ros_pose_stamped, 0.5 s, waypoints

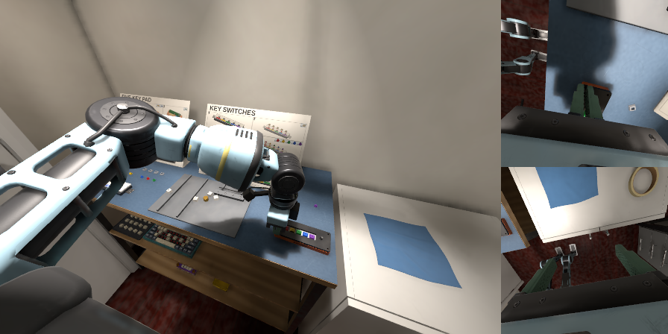R 415 -378 201, 0 0 -100, 0 -100 0, 110. L 489 44 35, 0 0 -100, 100 -2 0, 5. Base. Camera 194 28 472, 76 25 -60, 32 -95 0
right_pose: {position: {x: 0.4146, y: -0.3775, z: 0.2007}, orientation: {x: 1.000, y: 0.000, z: 0.000, w: 0.000}}
right_gripper: {position: 0.1100}
left_pose: {position: {x: 0.4889, y: 0.0436, z: 0.0346}, orientation: {x: -0.713, y: -0.701, z: 0.000, w: 0.000}}
left_gripper: {position: 0.0052}
base: {forward: 0.0000, left: 0.0000, turn_left: 0.000}

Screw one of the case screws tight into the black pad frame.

right_pose: {position: {x: 0.4154, y: -0.3773, z: 0.2005}, orientation: {x: 1.000, y: 0.000, z: 0.001, w: 0.001}}
left_pose: {position: {x: 0.4889, y: 0.0431, z: 0.0341}, orientation: {x: -0.963, y: -0.271, z: -0.001, w: -0.001}}
left_gripper: {position: 0.0000}
base: {forward: -0.0005, left: 0.0004, turn_left: 0.000}
